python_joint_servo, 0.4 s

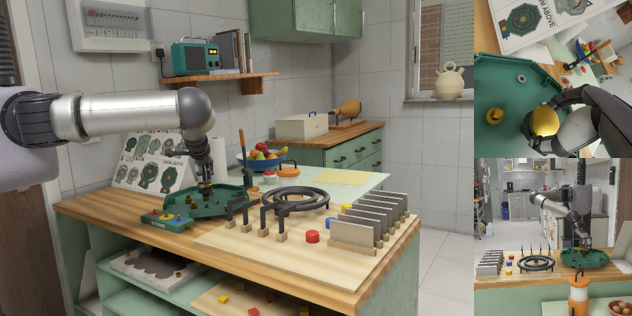R joints 92 47 72 100 -113 -41 34, 549 -81 84, 0 -1 -100, 86 52 -1, 44, tips 13 11 104, 20 67 105, 5 67 105, -9 37 47. Torso joints 837. Base. Camera -231 -916 390, 74 65 -20, 65 -76 -8
arm.servo_j([1.601, 0.821, 1.252, 1.750, -1.978, -0.710, 0.598])
arm.gripper.move(0.044)
arm.move_thumb(0.013, 0.011, 0.104)
arm.move_index(0.020, 0.067, 0.105)
arm.move_middle(0.005, 0.067, 0.105)
arm.move_ring(-0.009, 0.037, 0.047)
torso.move(0.837)
base.move(0.000, 0.000, 0.000)

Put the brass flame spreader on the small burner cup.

arm.servo_j([1.586, 0.817, 1.243, 1.742, -1.997, -0.694, 0.608])
arm.gripper.move(0.029)
arm.move_thumb(0.014, 0.024, 0.102)
arm.move_index(0.019, 0.060, 0.104)
arm.move_middle(0.005, 0.060, 0.104)
arm.move_ring(-0.008, 0.037, 0.047)
